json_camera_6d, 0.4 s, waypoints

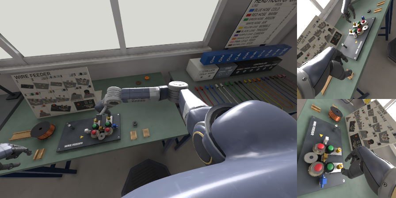R -268 98 624, 0 62 79, -95 -24 19, 14, tips 15 26 124, 15 68 125, 7 44 72, -10 40 66, -22 39 59. L -554 263 435, 1 61 79, -43 72 -55, 17, tips 15 -24 125, 16 -69 126, 7 -43 74, -10 -41 66, -22 -39 59. Base. Head -26 52. Camera 636, 0 -62 -78
{"right": {"position": [-0.268, 0.098, 0.624], "rotation": [-0.309, 0.748, -0.588, -0.951, -0.245, 0.188], "gripper": 0.014, "thumb": [0.015, 0.026, 0.124], "index": [0.015, 0.068, 0.125], "middle": [0.007, 0.044, 0.072], "ring": [-0.010, 0.040, 0.066], "little": [-0.022, 0.039, 0.059]}, "left": {"position": [-0.554, 0.263, 0.435], "rotation": [0.901, 0.340, -0.270, -0.434, 0.715, -0.548], "gripper": 0.017, "thumb": [0.015, -0.024, 0.125], "index": [0.016, -0.069, 0.126], "middle": [0.007, -0.043, 0.074], "ring": [-0.010, -0.041, 0.066], "little": [-0.022, -0.039, 0.059]}, "base": [0.000, 0.000, 0.000], "head": [-0.452, 0.900]}

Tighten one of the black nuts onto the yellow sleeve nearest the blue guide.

{"right": {"position": [-0.267, 0.094, 0.620], "rotation": [-0.308, 0.748, -0.589, -0.951, -0.243, 0.189], "gripper": 0.015, "thumb": [0.015, 0.026, 0.124], "index": [0.015, 0.067, 0.125], "middle": [0.007, 0.044, 0.074], "ring": [-0.010, 0.041, 0.065], "little": [-0.021, 0.039, 0.059]}, "left": {"position": [-0.554, 0.263, 0.435], "rotation": [0.901, 0.340, -0.269, -0.434, 0.715, -0.549], "gripper": 0.016, "thumb": [0.015, -0.025, 0.125], "index": [0.015, -0.069, 0.126], "middle": [0.007, -0.043, 0.075], "ring": [-0.010, -0.041, 0.066], "little": [-0.021, -0.039, 0.059]}, "base": [0.000, 0.000, 0.000], "head": [-0.450, 0.900]}
